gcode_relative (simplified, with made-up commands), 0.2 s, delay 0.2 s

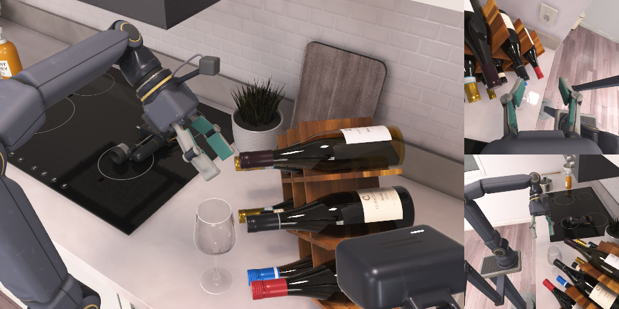R 358 -126 377, -3 -73 -69, -95 -20 25, 63. Camera -125 -418 863, 67 37 -64, 48 -88 0

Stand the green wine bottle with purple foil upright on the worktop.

G91 G1 X9.7 Y-6.0 Z-11.8 A-7.7 B11.4 C8.2 S62.4
